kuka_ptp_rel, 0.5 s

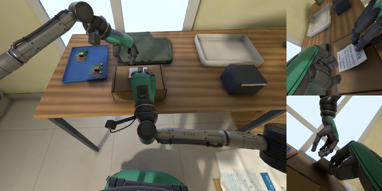R joints 53 24 -92 114 -51 -82 89, 473 65 896, 84 11 -54, 52 14 84, 0, tips 16 42 123, 22 53 125, 4 52 125, -12 47 121, -27 50 109. L joints 67 44 -55 93 85 -69 -28, 548 123 901, 0 0 -100, -40 92 0, 22, tips 15 -28 124, 21 -65 125, 4 -65 125, -13 -66 122, -28 -68 109. Torso joints 225. Base. Head 6 47. Camera 140 9 1264, 56 7 -82, 10 -99 -1

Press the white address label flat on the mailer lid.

R: PTP_REL {A1 -1.33, A2 -0.11, A3 -1.05, A4 -1.46, A5 -1.95, A6 0.00, A7 1.64}
R: SET_thumb({thumb_x -0.9, thumb_y -11.2, thumb_z 4.0})
R: SET_index({index_x 1.2, index_y 9.1, index_z 3.4})
R: SET_middle({middle_x -0.3, middle_y 5.0, middle_z 2.2})
L: PTP_REL {A1 -1.68, A2 -5.56, A3 -2.67, A4 -3.36, A5 -4.64, A6 3.55, A7 1.22}
L: GRIP(22.1)
